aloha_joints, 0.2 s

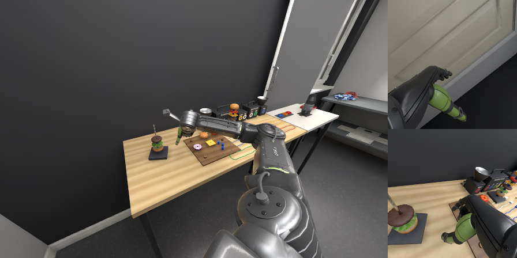R joints 58 78 -53 109 46 -81 103, 504 -465 113, 35 14 -93, 41 -91 1, 43, tips 15 6 124, 15 86 125, 7 43 72, -10 41 63, -22 39 56. L joints 60 30 -9 141 -5 -102 109, 453 288 475, 96 -25 12, -23 -96 -16, 96, tips 15 12 123, 21 -106 124, 4 -106 125, -13 -107 122, -28 -104 102. Torso joints 378. Base. Head -50 31. Camera 79 -71 520, 55 -66 -52, -77 -64 0
[1.045, 0.530, -0.164, 2.454, -0.080, -1.787, 1.898, 1.00, 0.015, 0.012, 0.123, 0.021, -0.106, 0.124, 0.004, -0.106, 0.125, -0.013, -0.107, 0.122, -0.028, -0.104, 0.102, 1.008, 1.358, -0.924, 1.907, 0.797, -1.416, 1.795, 0.45, 0.015, 0.006, 0.124, 0.015, 0.086, 0.125, 0.007, 0.043, 0.072, -0.010, 0.041, 0.063, -0.022, 0.039, 0.056, 0.378, 0.000, 0.000, 0.000, -0.877, 0.543]

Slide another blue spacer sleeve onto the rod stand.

[1.044, 0.530, -0.165, 2.453, -0.080, -1.786, 1.898, 1.00, 0.015, 0.012, 0.123, 0.021, -0.106, 0.124, 0.004, -0.106, 0.125, -0.013, -0.107, 0.122, -0.028, -0.104, 0.102, 0.942, 1.476, -0.931, 1.954, 0.802, -1.415, 1.925, 0.44, 0.015, 0.006, 0.124, 0.015, 0.087, 0.125, 0.007, 0.044, 0.073, -0.010, 0.041, 0.065, -0.021, 0.040, 0.058, 0.378, 0.000, 0.000, 0.000, -0.875, 0.544]
